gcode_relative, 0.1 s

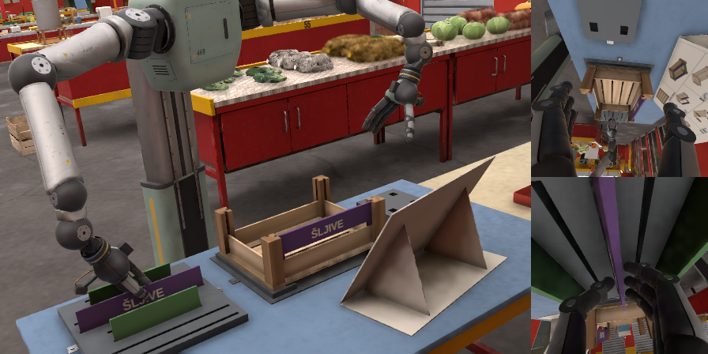R 304 -547 41, 12 50 -86, -93 36 8, 13, tips 0 -16 145, 23 15 147, 0 15 147, -23 15 147. L 601 176 252, -19 -48 -86, 94 -35 -1, 126, tips 0 76 145, 23 -74 147, 0 -74 147, -23 -74 147. Base. Camera 1294 -1302 722, -58 74 -34, 81 58 -10

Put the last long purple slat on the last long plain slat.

T1 G91 G1 X0.0 Y0.0 Z0.0 A0.0 B0.0 C0.0 S10.5
T1 M100 (thumb) 0.0 1.8 0.1
T1 M100 (index) 0.0 -2.2 0.0
T1 M100 (middle) 0.0 -2.7 0.0
T1 M100 (ring) 0.0 -3.6 0.0
